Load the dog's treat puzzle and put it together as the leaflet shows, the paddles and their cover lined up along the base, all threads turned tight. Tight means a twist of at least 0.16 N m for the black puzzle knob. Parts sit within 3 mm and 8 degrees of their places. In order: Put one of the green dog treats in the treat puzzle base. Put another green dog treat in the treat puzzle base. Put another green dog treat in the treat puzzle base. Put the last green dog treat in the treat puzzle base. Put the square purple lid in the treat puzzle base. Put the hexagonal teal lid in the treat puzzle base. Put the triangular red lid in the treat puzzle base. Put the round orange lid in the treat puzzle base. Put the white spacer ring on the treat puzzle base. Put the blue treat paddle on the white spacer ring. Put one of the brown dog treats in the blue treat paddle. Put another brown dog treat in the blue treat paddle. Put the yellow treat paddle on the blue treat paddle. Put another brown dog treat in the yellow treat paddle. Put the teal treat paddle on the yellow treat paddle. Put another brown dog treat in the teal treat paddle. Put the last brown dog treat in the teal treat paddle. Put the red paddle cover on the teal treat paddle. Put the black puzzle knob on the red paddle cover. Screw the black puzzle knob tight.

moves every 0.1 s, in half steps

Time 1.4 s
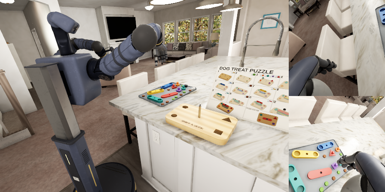C524 R517548485500600500534500594096t515488623i521606624m504606625r487607622l472604602e497506383 L428562518500600500466500406096t515512623i521394624m504394625r487393622l472396602e356506545

hold
B500500498
B500500492
B500500483
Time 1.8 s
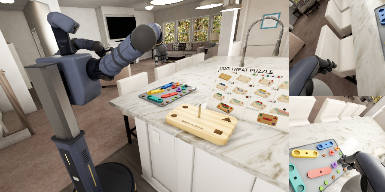C524 R518548483500600500536500593096t515488623i521606624m504606625r487607622l472604602e496506382 L429562518500600500464500407096t515512623i521394624m504394625r487393622l472396602e357506545

B500500474
R502500496 B500500466
B500500458
B500500451
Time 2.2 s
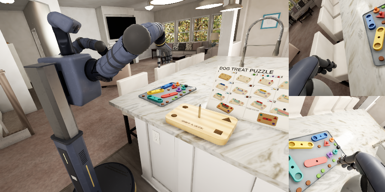C524 R522548467500600500546500589096t515488623i521606624m504606625r487607622l472604602e490506371 L438562512500600500454500411096t515512623i521394624m504394625r487393622l472396602e368506547

L500500498 B500500445
B500500439
R498500498 B500500434
B500500429
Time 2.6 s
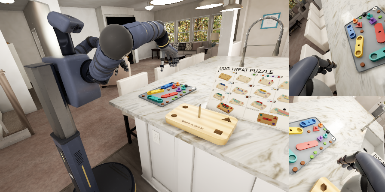C524 R526548440500600500562500579096t515488623i521606624m504606625r487607622l472604602e477506352 L451562500500600500438500421096t515512623i521394624m504394625r487393622l472396602e388506548

L500498498 B500500425
B500500421
R500498498 B500500419
B500500418
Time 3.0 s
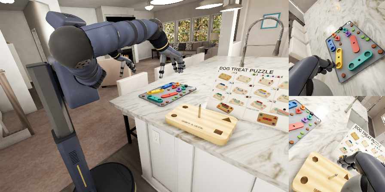C524 R522548406500600500579500562096t515488623i521606624m504606625r487607622l472604602e454507333 L465562482500600500421500438096t515512623i521394624m504394625r487393622l472396602e414506543

B500500418
B500500418
B500500419
B500500421
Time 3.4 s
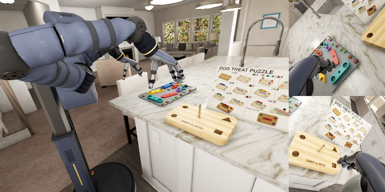C524 R511548372500600500591500540096t515488623i521606624m504606625r487607622l472604602e426507318 L473562460500600500409500460096t515512623i521394624m504394625r487393622l472396602e440506532

B500500424
B500500428
B500500432
R500500502 B500500438
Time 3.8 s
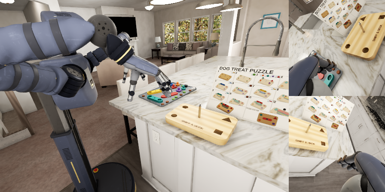C524 R494548346500600500598500520096t515488623i521606624m504606625r487607622l472604602e399507312 L476562440500600500402500480096t515512623i521394624m504394625r487393622l472396602e459506517

B500500444
R500500504 B500500450
B500500457
L500500502 B500500465
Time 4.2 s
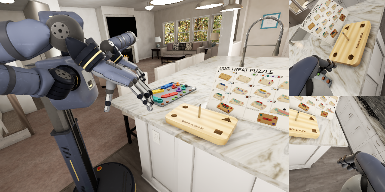C524 R480548332500600500600500506096t515488623i521606624m504606625r487607622l472604602e380507311 L476562427500600500400500494096t515512623i521394624m504394625r487393622l472396602e471506504

B500500474
R502500502 B500500482
L502500504 B500500490
B502500493
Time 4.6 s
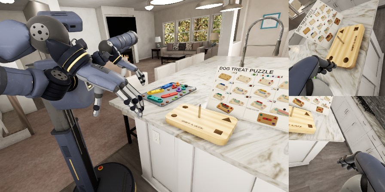C524 R475548327500600500600500501096t515488623i521606624m504606625r487607622l472604602e373506311 L475562423500600500400500499096t515512623i521394624m504394625r487393622l472396602e475506499

R502498502 B511500485
B524499469
R506504496 L506502496 B535499453
B543498442
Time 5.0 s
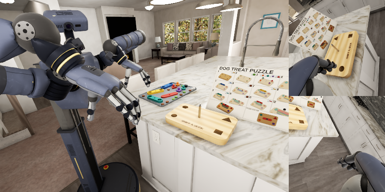C524 R474548318500600500600500490096t515488623i521606624m504606625r487607622l472604602e371506312 L484562413500600500400500510096t515512623i521394624m504394625r487393622l472396602e489506491

R506504496 B548497435
B550497433
B546497439
B539498448
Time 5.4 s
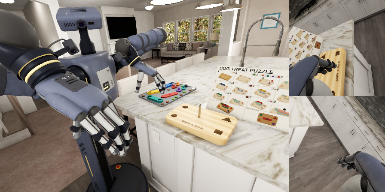C524 R470548300500600500596500471096t515488623i521606624m504606625r487607622l472604602e367506315 L499562391500600500404500529096t515512623i521394624m504394625r487393622l472396602e518506467

B529499462
B517499479
L496498506
R496496506
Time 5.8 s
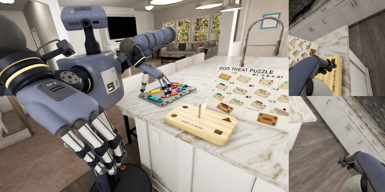C524 R469548295500600501594500466096t515488623i521606624m504606625r487607622l472604602e366507316 L502562384500600500406500534096t515512623i521394624m504394625r487393622l472396602e528506456

hold
hold
hold
hold
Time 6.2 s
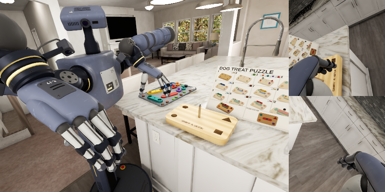C524 R469548295500600500594500466096t515488623i521606624m504606625r487607622l472604602e367506316 L502562385500600500406500534096t515512623i521394624m504394625r487393622l472396602e528506457

Li499500500m500505500r500501500
Li497500500m500529496r500518501l500505503
Li495500500m501554477r501548490l503533506
Li495500500m502554460r502563461l507560489
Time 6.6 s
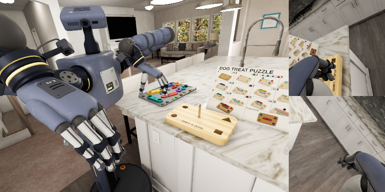C524 R468548296500600500594500466096t515488623i521606624m504606625r487607622l472604602e367506316 L502562385500600500406500534082t515512623i517395624m505436614r488427619l474415609e528506457

Lm502533455r502546449l507559460
Lm501511470r502520458l502532454
Lr501503482l501506468
Lm500501496l501499491
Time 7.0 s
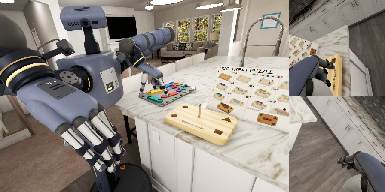C524 R468548296500600500594500466096t515488623i521606624m504606625r487607622l472604602e367506316 L502562385500600500406500534072t515512623i515395624m506456575r490460570l478461562e528506457

Lr500500496l501500496
hold
Lr500499497
hold
Lr500500499
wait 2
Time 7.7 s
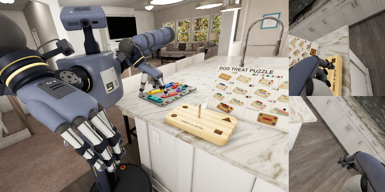C524 R468548296500600500594500466096t515488623i521606624m504606625r487607622l472604602e367506316 L502562385500600500406500534071t515512623i515395624m506457574r490460566l479461560e528506457

hold
hold
L507494511500498500500t500498501i500506502
L519490521500494500500t500490502i500516502
L536496538500490500500t500488501i500516501
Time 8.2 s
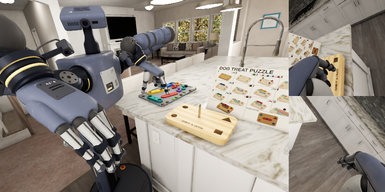C524 R468548295500600500594500466096t515488623i521606624m504606625r487607622l472604602e367506316 L505561388500600500405500531062t515508624i515405626m506457574r490460566l479461560e529506459

L548508555500488500500t500487501i500512500
L557520570500484500500t500491500i500509499
L563526578500482500500i500512500
L560530584500480500500t500497498i500512500
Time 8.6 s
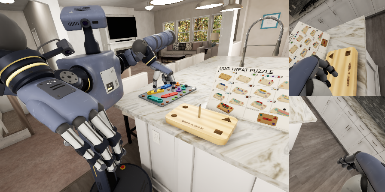C524 R469548296500600500594500466096t515488623i521606624m504606625r487607622l472604602e367506316 L518565403500600500402500519043t515496625i515420625m506457574r490460566l479461560e533511476

L558532584500480500500t500492499i500512500e504526594
L554534586502480500500t500489500i500505500e498526594
L552536586502480500500t500488500i500505500e492530592
L548538587500480500500t500489500i500504500e486536593
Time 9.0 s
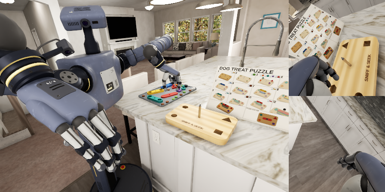C524 R468548296500600500594500466096t515488623i521606624m504606625r487607622l472604602e367507316 L530573422499600500400499504027t515485624i515428625m506457574r490460566l479461560e533517496

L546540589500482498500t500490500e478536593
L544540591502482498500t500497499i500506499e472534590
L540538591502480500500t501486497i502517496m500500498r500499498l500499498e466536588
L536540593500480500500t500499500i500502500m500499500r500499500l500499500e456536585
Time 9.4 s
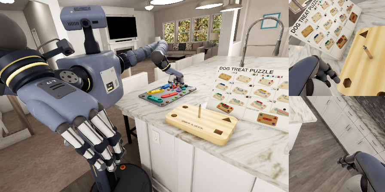C524 R469548296500600500594500466096t515488623i521606624m504606625r487607622l472604602e367506316 L539582442500600500400500490010t516474623i516439624m506457573r490460565l479461559e527525517

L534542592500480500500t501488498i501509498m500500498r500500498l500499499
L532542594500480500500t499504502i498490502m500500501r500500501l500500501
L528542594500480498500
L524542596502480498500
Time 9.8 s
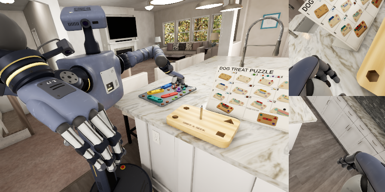C524 R469548296500600500594500466096t515488623i521606624m504606625r487607622l472604602e367507316 L546591462500600500403500475015t515474625i515433625m506457574r490460566l478461559e515534535

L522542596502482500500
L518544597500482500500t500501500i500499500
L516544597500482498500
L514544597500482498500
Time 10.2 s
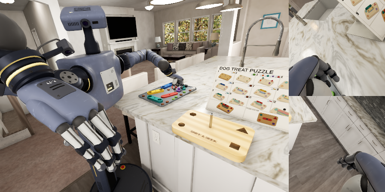C524 R468548296500600500594500466096t515488623i521606624m504606625r487607622l472604602e367507316 L550601483500600500407500463017t515476625i515431625m506457574r490460566l478461560e499540548

L510544595500482500500
L506542585500484500500
L505536571502486500500
L503530550502490500500
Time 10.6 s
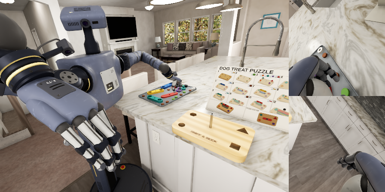C524 R468548296500600500594500466096t515488623i521606624m504606625r487607622l472604602e367507316 L551609501499600500412500452017t515476625i515431625m506457574r490460566l478461560e486543554

L500524534500494500500
L501512518500496498500
hold
hold
hold
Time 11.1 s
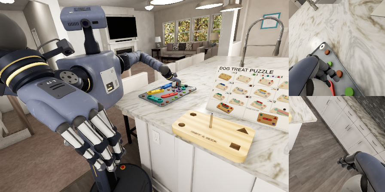C524 R469548296500600500594500466096t515488623i521606624m504606625r487607622l472604602e367507316 L551612504500600500413500450017t515476625i515431625m506457574r490460566l478461560e483543555

L500500498
L500502498
L498514500
L498526500
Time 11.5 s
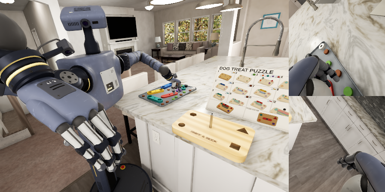C524 R469548296500600500594500466096t515488623i521606624m504606625r487607622l472604602e367507316 L551614504500600500413500450017t515476625i515431625m506457574r490460566l478461560e484543555

L498538500
L498542500
L500536500
L500526500t500494500i500504500
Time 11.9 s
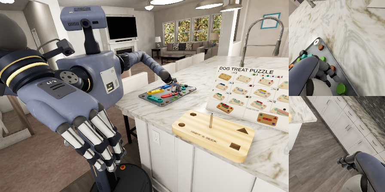C524 R469548296500600500594500466096t515488623i521606624m504606625r487607622l472604602e367507316 L551622504500600500413500450017t515476625i515431625m506457574r490460566l478461560e487543554

L498514500
L498506500t500494500i500505500
Lt500494499i500505500
Lt500494499i500505500
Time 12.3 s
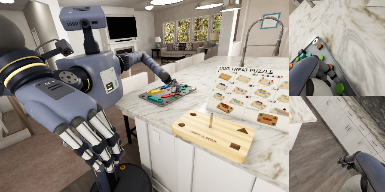C524 R468548295500600500594500466096t515488623i521606624m504606625r487607622l472604602e367507316 L551622503500600500413500450010t515472625i515435626m506457574r490460566l478461560e487543553

Lt500496499i500502499
Lt501495499i501503499m500500498r500500498l501500498
L502504502m500500497r500500497
L502492500t501494499l500500497
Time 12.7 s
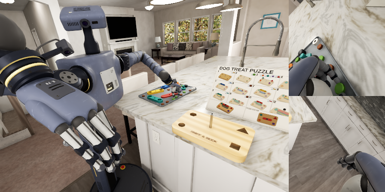C524 R468548296500600500594500466096t515488623i521606624m504606625r487607622l472604602e367507316 L551622503500600500413500450010t515471625i516436625m506457572r490460564l479461558e487543553

L502480494m500500497r500500498
L504470472
L505466448
Re498500500 L509466420e573490465
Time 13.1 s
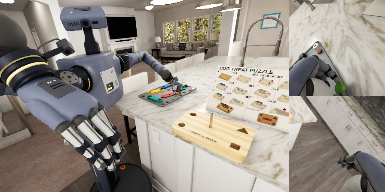C524 R468548296500600500594500466096t515488623i521606624m504606625r487607622l472604602e367507316 L552616496500600500413500450009t515470625i516435626m506457570r490460562l478461556e491543552

L513472403e596484446
L515476395e603482431
L513484391500500502500
L513486389
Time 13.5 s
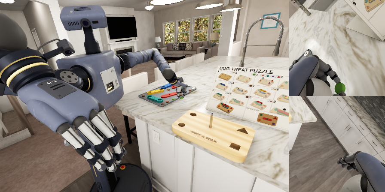C524 R469548296500600500594500466096t515488623i521606624m504606625r487607622l472604602e367506316 L555611472500600500413500450009t515470625i516435626m506457570r490460562l478461556e512540537

L511488389
L511490389e577490397
L513492389
L513494389
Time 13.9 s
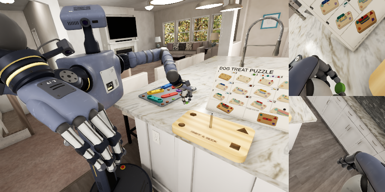C524 R469548296500600500594500466096t515488623i521606624m504606625r487607622l472604602e367506316 L557609448500600500413500450009t515470625i516435626m506457570r490460562l478461556e529538515

L513498391
L513502401e535506402
L510506416e522504415
L506508438e514506439
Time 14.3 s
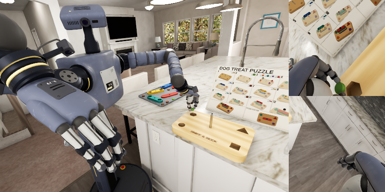C524 R469548295500600500594500466096t515488623i521606624m504606625r487607622l472604602e367506316 L560610428500600501413500450009t515470625i516435626m506457570r490460562l478461556e537540494

L505510460e507506458
L503506480
hold
hold
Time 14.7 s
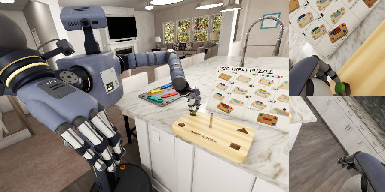C524 R469548296500600500594500466096t515488623i521606624m504606625r487607622l472604602e367507316 L560611424500600500413500450009t515470625i516435626m506457570r490460562l478461556e538541488

hold
hold
hold
L498510502
L498520504t501497499r500499499
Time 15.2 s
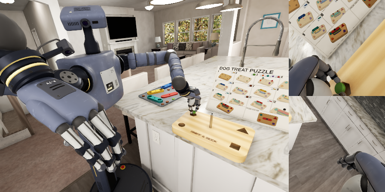C524 R469548296500600500594500466096t515488623i521606624m504606625r487607622l472604602e367507316 L560612424500600500413500450009t515470625i516435626m506457570r490460562l478461556e538541488

L498516502t500499500i500501500r500500499
L500508500t500501500i500499500r500501500
L500502500t500502500i500498500r500501501
Lt500503500i500496500
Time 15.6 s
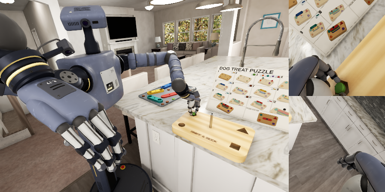C524 R469548296500600500594500466096t515488623i521606624m504606625r487607622l472604602e367507316 L560614424500600500413500450011t515471625i516434626m506457570r490460562l478461556e538543488

Lt500505500i500495500
Lm500500502r500500502l500500502
Li499497500
L500498500i499499500m500500502r500500502
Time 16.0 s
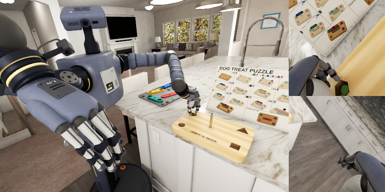C524 R469548296500600500594500466096t515488623i521606624m504606625r487607622l472604602e367507316 L560614424500600500413500450018t515476625i516429626m506457571r490460564l478461558e538543488

L500488504m500500502r500500502l501500501
L497476512500498500500i500502500m500500502l501500501
L492472532500496500500m500500502
L488474553500496500500l500500501
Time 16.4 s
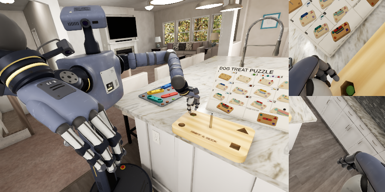C524 R469548295500600500594500466096t515488623i521606624m504606625r487607622l472604602e367507316 L559610427500600500414500449018t515476625i515430626m506457573r490460566l479461559e537541492

L483478575500494500500t500499500
L480484591500492500500e474482582
L477490597500492500500
L477494599500492500500m500500501
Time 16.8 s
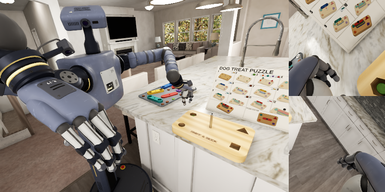C524 R469548296500600500594500466096t515488623i521606624m504606625r487607622l472604602e367507316 L555606445500600500417500445017t515476625i515431626m506457573r490460566l479461560e532538509

L477498599502492502500
L477500599502492502500
L477504599500492500500
L477506599500490500500
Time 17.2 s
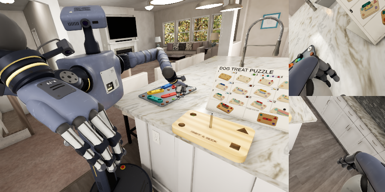C524 R469548296500600500594500466096t515488623i521606624m504606625r487607622l472604602e367507316 L550607467500600500420500440016t515476625i515431626m506457574r490460566l479461560e520539530

L477508599500490500500
L478510595500492500500
L480512583502494500500
L483514571502494500500
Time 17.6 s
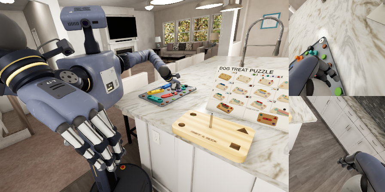C524 R468548296500600500594500466096t515488623i521606624m504606625r487607622l472604602e367507316 L546609487500600500424500435016t515476625i515431626m506457574r490460566l479461560e502541546

L489516551
L494514532500496500500
L497508514
L500504504
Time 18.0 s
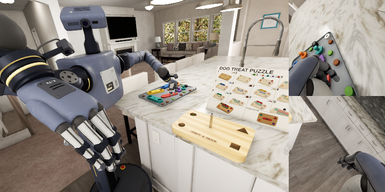C524 R468548296500600500594500466096t515488623i521606624m504606625r487607622l472604602e367507316 L544611495500600500426500433016t515475625i515431626m506457574r490460566l479461560e494542550

hold
hold
L500512500
L500528500
